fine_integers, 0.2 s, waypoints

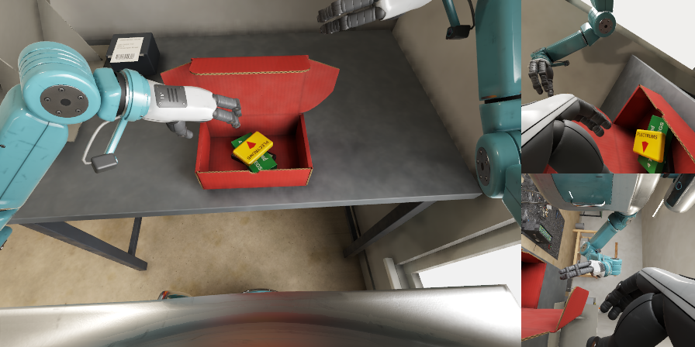R 531 -139 1149, 43 70 -57, -68 67 31, 35, tips 15 22 124, 21 72 125, 4 73 125. L 433 76 1020, 37 -16 -91, -12 97 -21, 75, tips 15 -2 125, 21 -93 126, 4 -92 125. Base. Camera 127 -3 1370, 50 -2 -86, -4 -100 0
53089,-13855,114883,-7139,21741,7727,3509,1528,2245,12424,2126,7235,12525,446,7273,12527,43314,7625,101990,-2217,27507,-2674,7544,1523,-181,12473,2068,-9293,12576,424,-9157,12543,0,0,0

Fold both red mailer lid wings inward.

53586,-16917,111124,-8622,20881,6570,3227,1525,2315,12422,2132,7185,12527,444,7209,12529,43466,9309,103191,-177,26835,-3181,6963,1523,-479,12474,2069,-9063,12579,423,-8711,12543,17,21,-1
